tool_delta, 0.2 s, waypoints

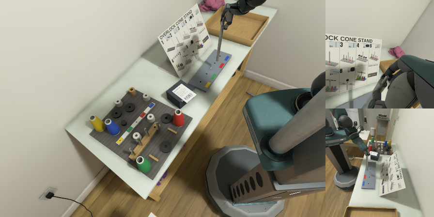R 237 535 813, -28 96 2, 0 -3 100, 5, tips 18 32 107, 18 59 108, 6 45 64. Base. Camera 1636, -10 83 54, 99 11 0

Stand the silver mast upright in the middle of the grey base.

R514502527501501497495t500503498i501495497m500499500 B500500500
